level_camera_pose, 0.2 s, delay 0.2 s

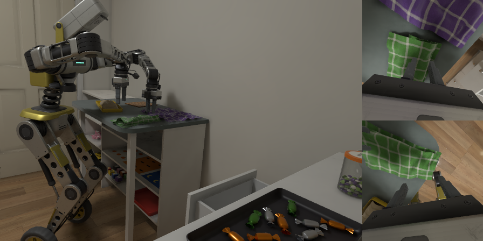R -300 213 1281, 0 100 0, -9 0 -100, 80. L -155 283 1397, 0 100 0, 82 0 -57, 31. Base. Camera 1142, 2 23 97, 100 -7 0
R425553570500600500491500400080 L461571599500600500582500443031 B500500500

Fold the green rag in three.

L460581595500600500583500444031
